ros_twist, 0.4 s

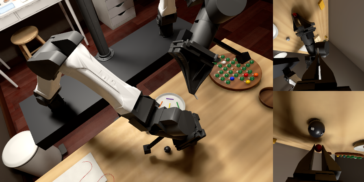R 503 -3 823, 38 63 -68, -87 50 -3, 22. L 464 20 1049, 23 -82 -53, 79 -16 59, 3. Camera 629 -208 1429, -55 26 -79, 60 78 -17

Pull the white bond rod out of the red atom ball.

right_twist: {linear: {x: -0.003, y: -0.005, z: -0.024}, angular: {x: -0.03, y: 0.01, z: -0.01}}
right_gripper: {position: 0.012}
left_twist: {linear: {x: -0.034, y: 0.005, z: -0.004}, angular: {x: 0.25, y: -0.49, z: -0.26}}
left_gripper: {position: 0.000}
